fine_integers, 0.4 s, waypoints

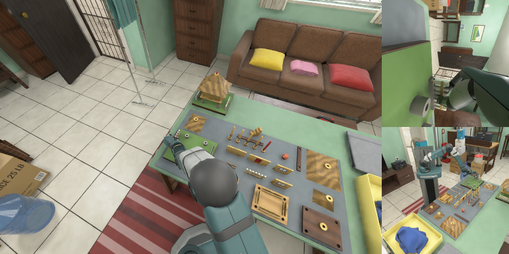R 20 703 61, 47 64 -61, -75 65 11, 0, tips 15 38 124, 16 54 126, 6 45 63. Base. Head 72 54. Camera -37 242 803, 18 55 -81, 95 -32 0
2000,70269,6143,-8966,21146,5757,0,1538,3769,12423,1641,5358,12573,614,4483,6313,0,0,0,12480,9487

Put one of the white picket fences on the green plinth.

1963,70198,5942,-8982,21149,5763,0,1618,4267,12221,1769,4861,12360,612,4487,6307,1,0,1,12473,9487
